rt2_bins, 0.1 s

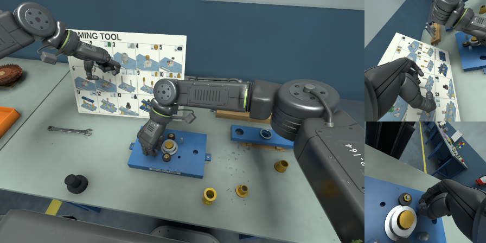R 362 139 52, 0 1 -100, -87 49 0, 5, tips 12 30 105, 20 48 105, 5 46 105, -8 35 49, -18 34 44. L 516 321 191, 0 0 -100, -53 85 0, 26, tips 13 -13 91, 13 -66 92, 6 -37 63, -9 -34 56, -18 -33 50. Base. Head 9 53. Camera 127 15 546, 59 10 -80, 16 -99 0

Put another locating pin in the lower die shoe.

0 128 128 128 128 128 128 255 127 125 130 129 130 129 128 129 129 128 128 128 128 128 128 128 128 128 128 128 128 172 128 128 128 128 128 128 128 128 128 128 128 128 128 128 128 128 128 128 128 128
